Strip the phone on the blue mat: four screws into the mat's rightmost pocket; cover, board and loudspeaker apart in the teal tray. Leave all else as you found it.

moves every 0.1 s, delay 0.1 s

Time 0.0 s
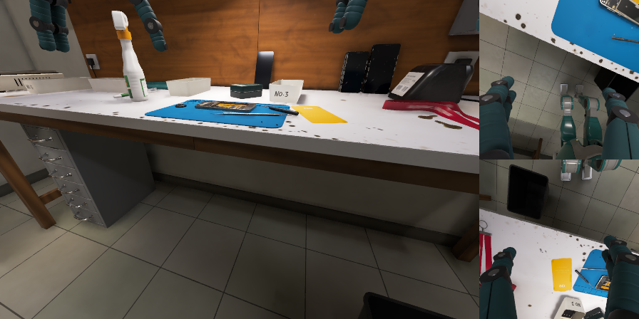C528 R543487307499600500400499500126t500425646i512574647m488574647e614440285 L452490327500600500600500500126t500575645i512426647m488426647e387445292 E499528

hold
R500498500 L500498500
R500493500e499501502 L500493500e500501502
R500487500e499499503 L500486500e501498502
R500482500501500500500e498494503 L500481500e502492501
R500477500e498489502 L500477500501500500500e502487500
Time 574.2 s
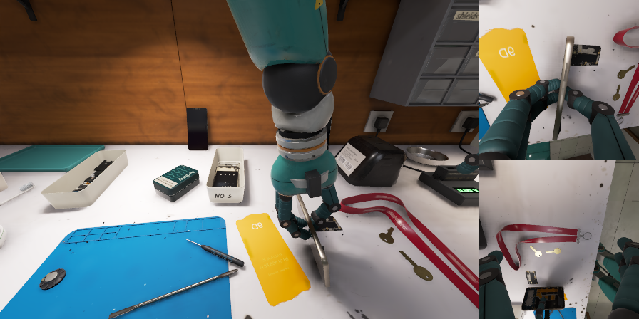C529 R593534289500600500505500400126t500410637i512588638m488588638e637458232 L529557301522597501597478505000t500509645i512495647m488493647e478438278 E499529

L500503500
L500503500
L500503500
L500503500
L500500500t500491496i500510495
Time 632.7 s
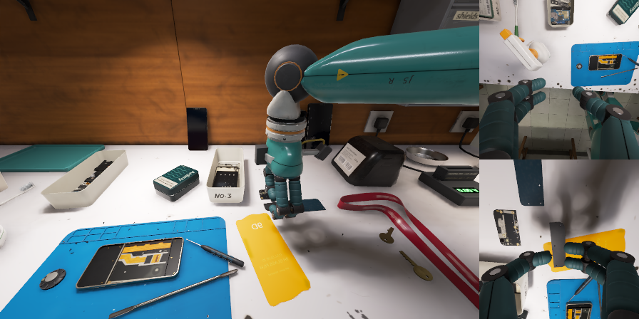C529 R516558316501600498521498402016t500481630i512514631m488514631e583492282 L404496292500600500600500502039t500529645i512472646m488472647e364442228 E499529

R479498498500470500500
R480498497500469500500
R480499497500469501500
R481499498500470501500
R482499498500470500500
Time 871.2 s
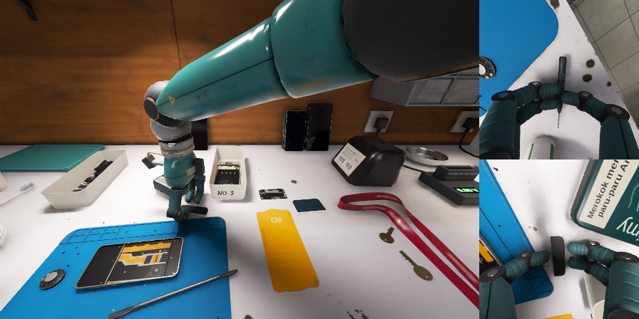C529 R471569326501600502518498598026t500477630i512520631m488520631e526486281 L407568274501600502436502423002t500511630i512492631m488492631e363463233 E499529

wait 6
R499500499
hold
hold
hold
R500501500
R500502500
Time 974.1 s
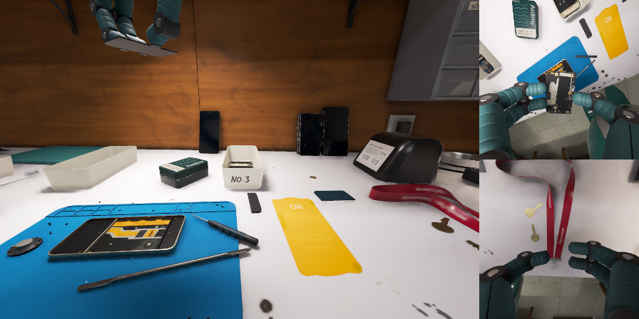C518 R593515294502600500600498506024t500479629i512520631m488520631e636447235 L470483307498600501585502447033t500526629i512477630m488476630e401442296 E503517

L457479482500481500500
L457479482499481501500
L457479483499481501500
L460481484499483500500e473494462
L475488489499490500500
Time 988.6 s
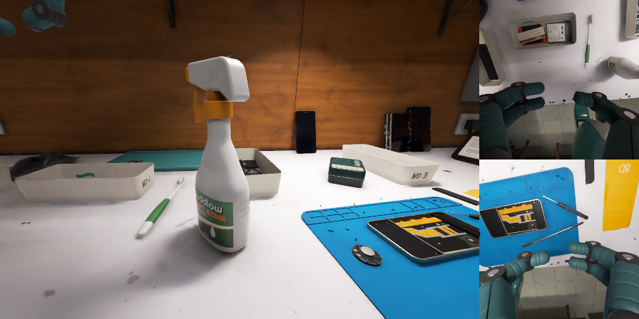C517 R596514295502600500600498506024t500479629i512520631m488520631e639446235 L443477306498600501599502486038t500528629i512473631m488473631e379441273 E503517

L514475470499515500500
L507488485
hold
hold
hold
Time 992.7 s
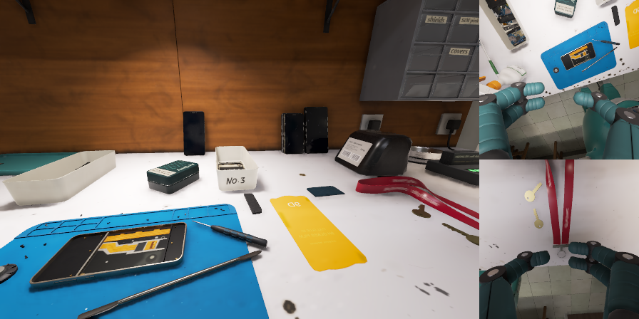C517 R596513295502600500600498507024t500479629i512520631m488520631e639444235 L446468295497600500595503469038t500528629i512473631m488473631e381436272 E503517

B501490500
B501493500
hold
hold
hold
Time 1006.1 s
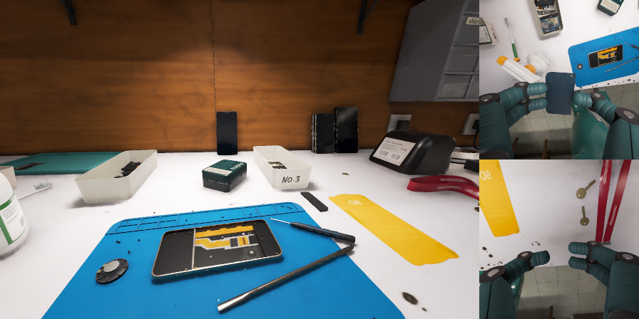C517 R591516294502600500600498506024t500479629i512520631m488520631e634447235 L440471296498600500599502486032t500526629i512477631m488477631e375438270 E503517

B495539500
B496539500
B496539499
B495539499
B495539500
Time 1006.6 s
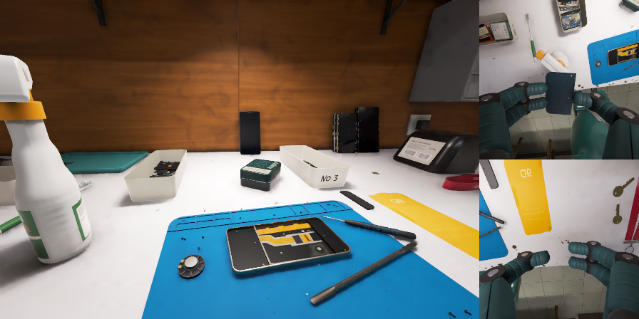C517 R590515295502600500600498506024t500479629i512520631m488520631e633446235 L440470296498600500599502486032t500526629i512477631m488477631e375437271 E503517

B495539500
B496538500
B496537500
B496535500
B496534500
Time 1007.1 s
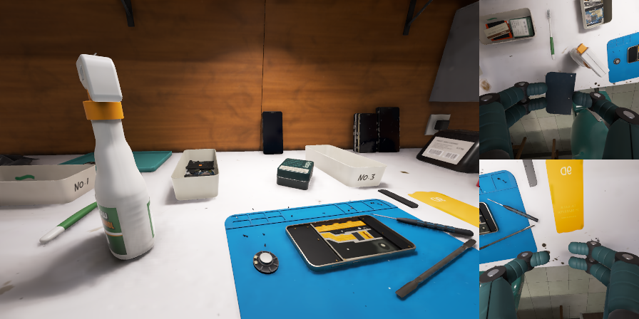C517 R591514294503600500600497506024t500479629i512520631m488520631e634446235 L441469297498600500599502485032t500526629i512477631m488477631e376436272 E503517

B496532500
B496530500
B496528500
B497526500
B498523500
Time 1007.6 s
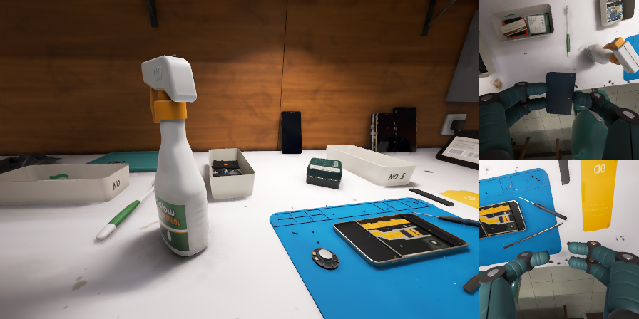C517 R592516292503600500600497506024t500479629i512520631m488520631e635447233 L442471294498600500599502486032t500526629i512477631m488477631e377438269 E503517

B498520500
B498518500
B498515500
B498512500
B499509500
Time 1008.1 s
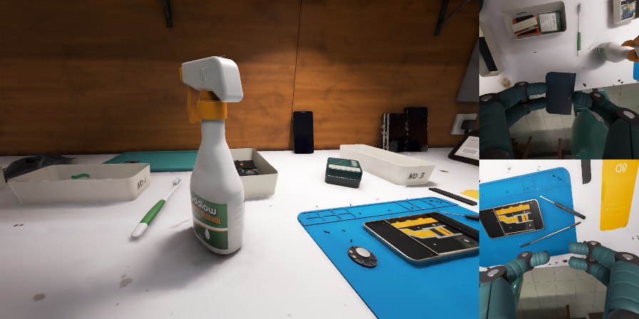C518 R594519295503600500600497506024t500479629i512520631m488520631e637451236 L444474297498600500599502486032t500526629i512477631m488477631e379441272 E503517

B499507500
hold
hold
hold
hold
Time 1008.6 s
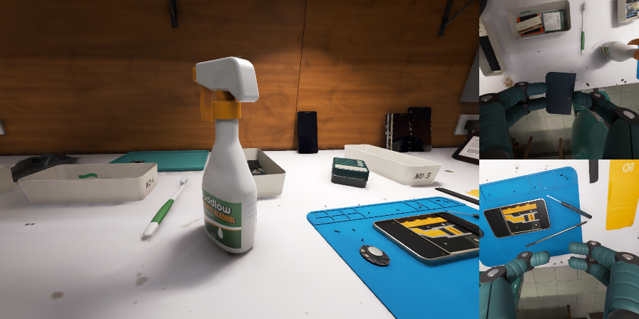C518 R593517294503600500600497506024t500479629i512520631m488520631e636449235 L443472296498600500599502486032t500526629i512477631m488477631e378439272 E503517

hold
L498502502500499500500
L494514515500495500500
L489528529500491500500
L486535535500490500500
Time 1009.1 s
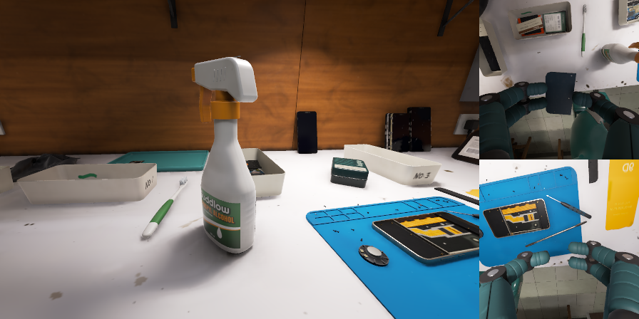C517 R596514295502600500600498506024t500479629i512520631m488520631e639446235 L445472300498600500599502489032t500526629i512477631m488477631e380438272 E503517

L486535535501490500500t500497500i500504498m500504498
L486534535501489500500
L487533536501489500500
L494530537
L501526539501498501500e513508521
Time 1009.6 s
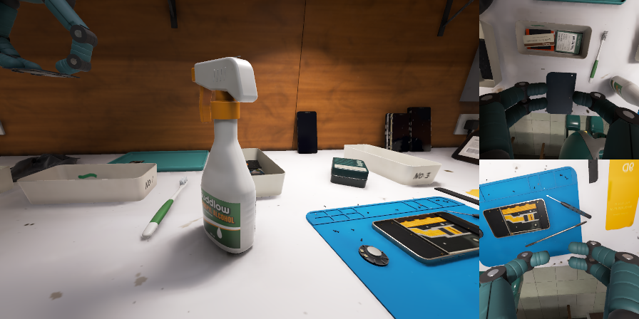C517 R596514295503600500600498506024t500479629i512520631m488520631e639446235 L438490319498600499600502509032t500527630i512477630m488477630e379445275 E503517

L504524540
L505523540
L505524540
L505524540
L505524540
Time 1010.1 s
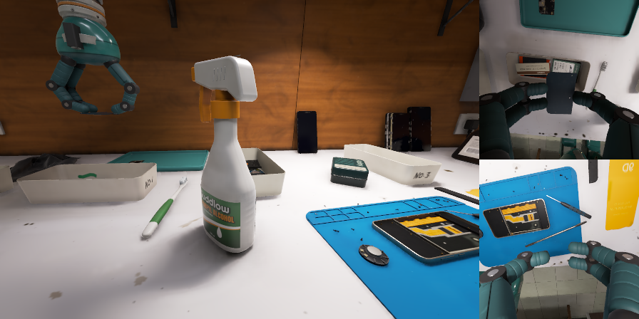C517 R596514295503600500600497506024t500479629i512520631m488520631e639446235 L439504340498600499599502511032t500527630i512477630m488477630e388451287 E503517

L505524540
L505523540t500495498m500502499
L505523539
L504524534
L502524529
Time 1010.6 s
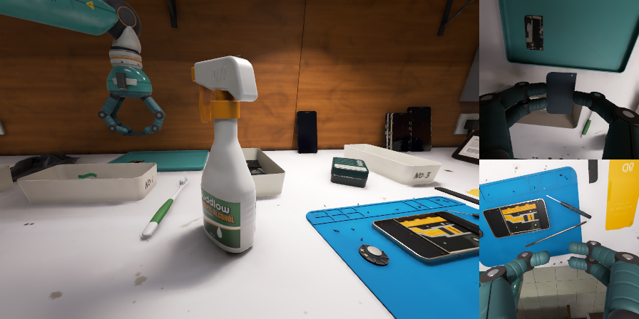C517 R596514295503600500600497506024t500479629i512520631m488520631e639446235 L442517361498600499599502511032t500526630i512477630m488477630e401459299 E503517

L501524527
L501524526
L502525527
L502524525
L501522515
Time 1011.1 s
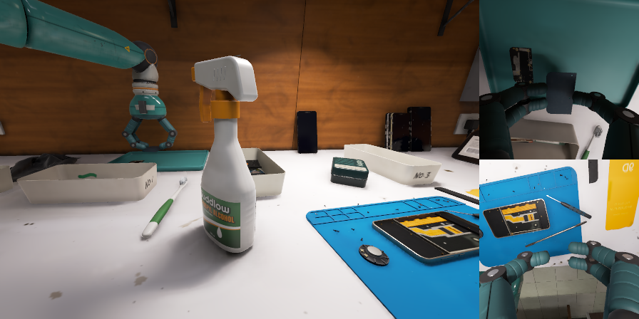C517 R596514295503600500600497506024t500479629i512520631m488520631e639446235 L443531376498600499599502511032t500526630i512477630m488477630e417467307 E503517

L500519505
L499512501
hold
hold
hold
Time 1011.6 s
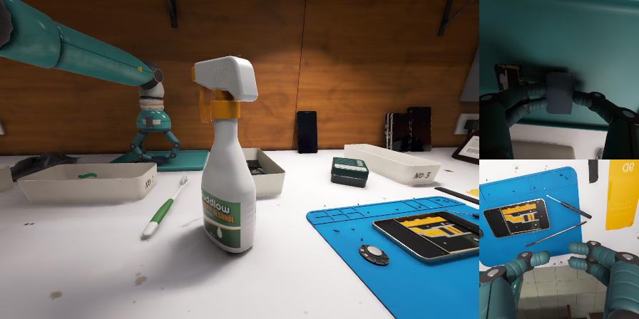C517 R596514295503600500600498506024t500479629i512520631m488520631e639446235 L443539380498600500599502511032t500526630i512477630m488477630e423472309 E503517

hold
L500502500
L500503500
L500504500
L500504500
L501505500t500495497i500502499
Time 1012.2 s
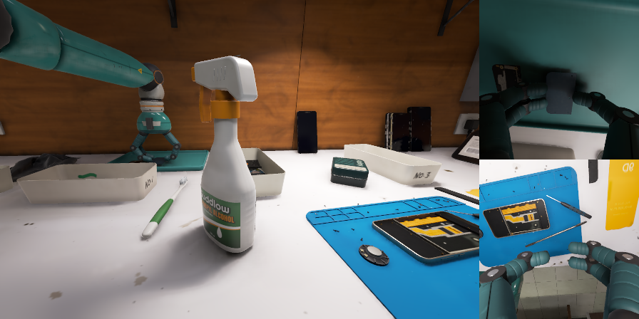C517 R596514295503600500600498506024t500479629i512520631m488520631e639446235 L443540380498600500599502511032t500526630i512477630m488477630e423473309 E503517

L501505500
L500505500
L500504500
L500500500
hold
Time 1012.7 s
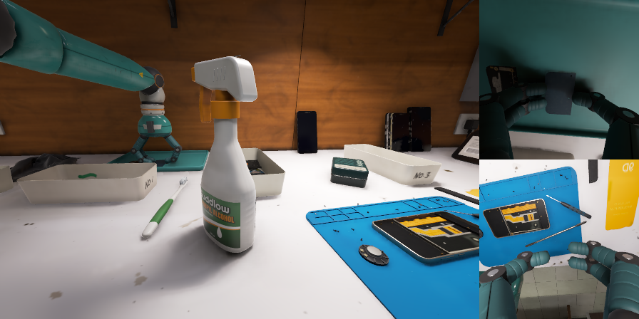C517 R596514295503600500600497506024t500479629i512520631m488520631e639446235 L443542380498600500599502511032t500526629i512476630m488476630e424474309 E503517

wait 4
Lt500497499i500503499m500503499
Lt500499500i500501500m500501500
Lt500501500i500499500m500499500
Lt500502500i500498500m500498500
Lt500504500i500496500m500496500
Lt500507500i500492500m500492500
hold
hold
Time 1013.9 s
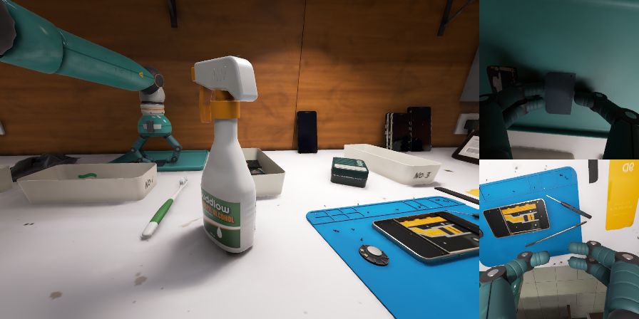C517 R596514295503600500600498506024t500479629i512520631m488520631e639446235 L443542380498600500599502511040t500529629i512472631m488472631e424474309 E503517

Lt500502501
hold
hold
L500495500
L500490500
L500481500
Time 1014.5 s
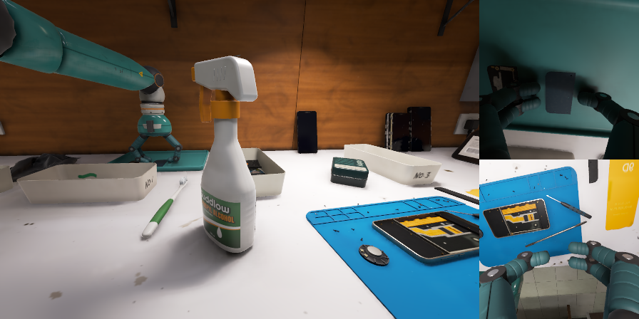C517 R596514295503600500600498506024t500479629i512520631m488520631e639446235 L443541380498600500599502511049t500533630i512468631m488468631e424473309 E503517

L500475500
L500472500
L501472500
L500481500
L500492500
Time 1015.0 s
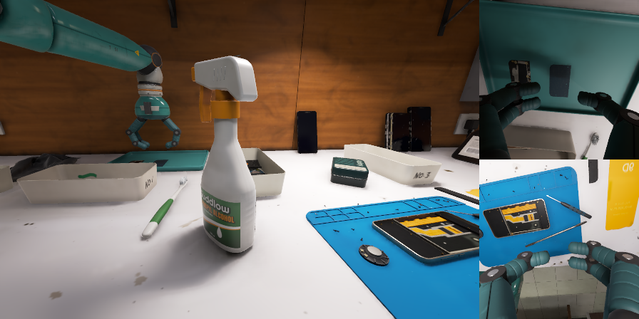C517 R596514295503600500600498506024t500479629i512520631m488520631e639446235 L443528380498600500599502510049t500534630i512468631m488468631e422467309 E503517

hold
hold
L499492485t500498500i500503500m500503500
L498484470t500489500i500511500m500511500
L495479461t500488500i500512500m500512500
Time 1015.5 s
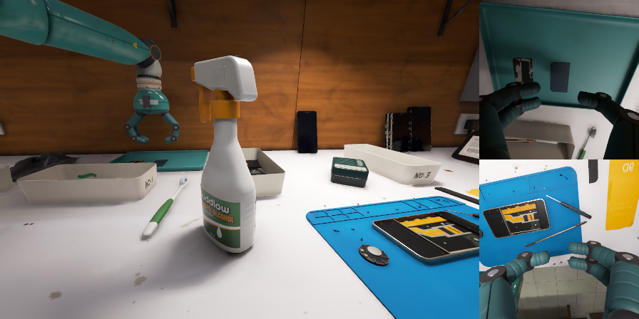C517 R596514295502600500600498506024t500479629i512520631m488520631e639446235 L443525378498600500599502510048t500533630i512468631m488468631e418465308 E503517

L496478457t500494499i500511500m500511500
L496475454t500497499i500505500m500505500
L497472453i500503500m500503500
L497470453t500499500
L498469453t500497500
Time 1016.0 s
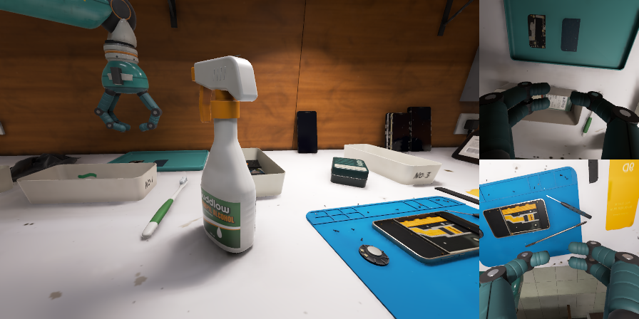C517 R596514295502600500600498506024t500479629i512520631m488520631e639446235 L441512355497600501599502511025t500523629i512481631m488481631e396457295 E503517

L498469453t500500499i500501500m500501500
L498469453t500498499i500503499m500503499
L497470453t500499500i500501500m500501500
L497470453t500498501i500499500m500499500e484482474
L501469455498504499500i500499500m500499500e488484478
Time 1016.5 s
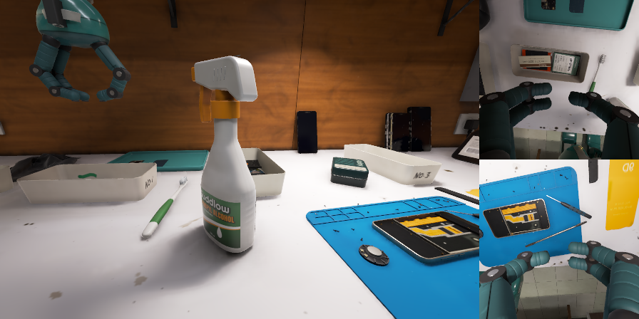C517 R596514295502600500600498506024t500479629i512520631m488520631e639446235 L439496330497600501599503510021t500521629i512483630m488483630e383449282 E503517

L507469459498512499500e494486485
L511469463499517500500
L512469463499519500500
L512469463499519500500
L512469463499519500500
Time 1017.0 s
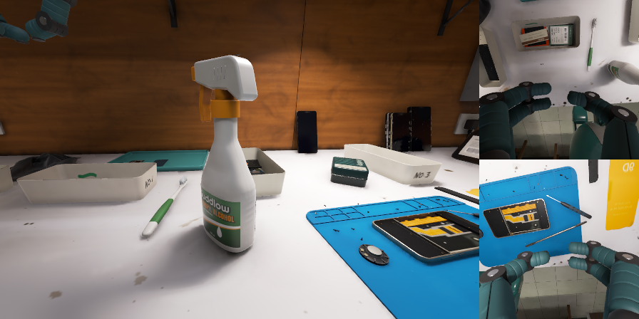C517 R596514295502600500600498506024t500479629i512520631m488520631e639446235 L442479308498600501599502489021t500520630i512482630m488482630e379441273 E503517

L510476472499515500500
L505488487499508500500
hold
hold
L500500500
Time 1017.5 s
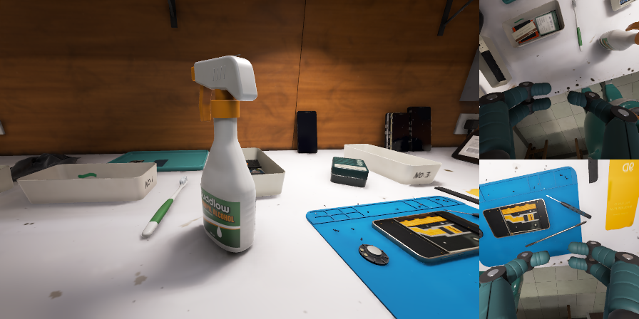C517 R596514295502600500600498506024t500479629i512520631m488520631e639446235 L446469297497600501595503468021t500520630i512482630m488482630e381438273 E503517

hold
B500497500
B501494500
B501490500
B502487500
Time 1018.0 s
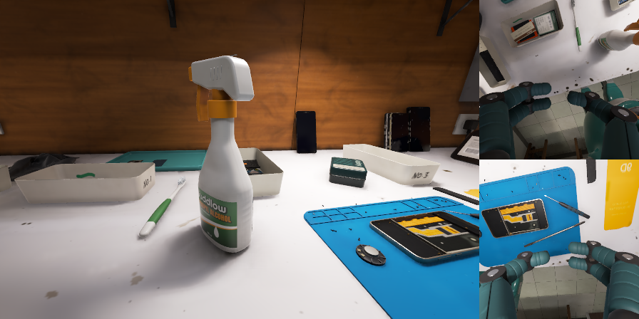C517 R597514295503600500600497506024t500479629i512520631m488520631e639446235 L446469297498600501595502468021t500520630i512482630m488482630e381438273 E503517

B502484500
B502482500
B502479500
B503476501
B503474501
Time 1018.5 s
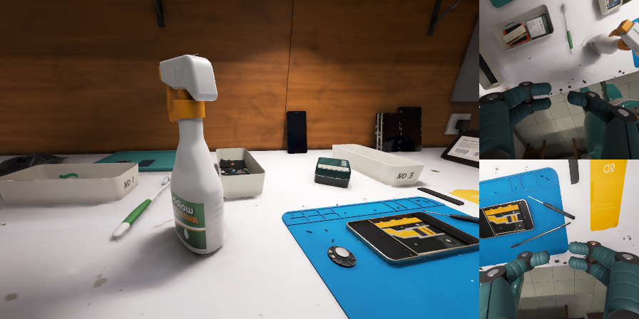C517 R597516292503600500600497506024t500479629i512520631m488520631e638448233 L446471294498600501595502469021t500520630i512482630m488482630e380440270 E503517

B504472500
B504469500
B504467500
B504466500
B504465500
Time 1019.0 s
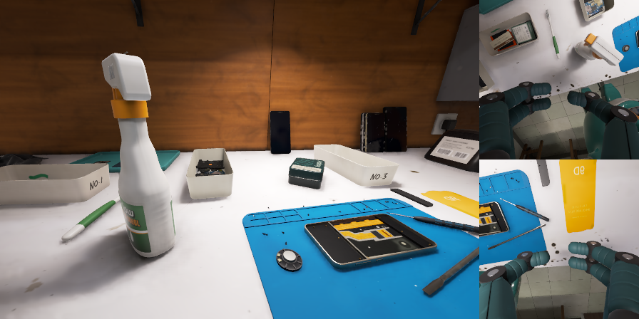C517 R596516295503600500600497506024t500479629i512520631m488520631e637447235 L445471296498600501595502468021t500520630i512482630m488482630e378439273 E503517

B504463501
B505462501
B505461501
B505461500
B505461500
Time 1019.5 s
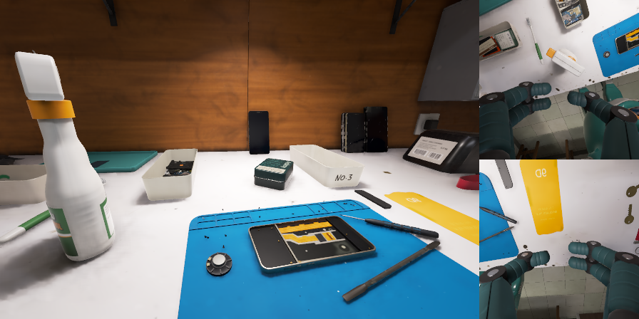C517 R594517295502600500600498507024t500479629i512520631m488520631e635448236 L444472296498600501595503469021t500520630i512482630m488482630e377440271 E503517

B505461500
B504461501
B504461501
B505462500
B505463500
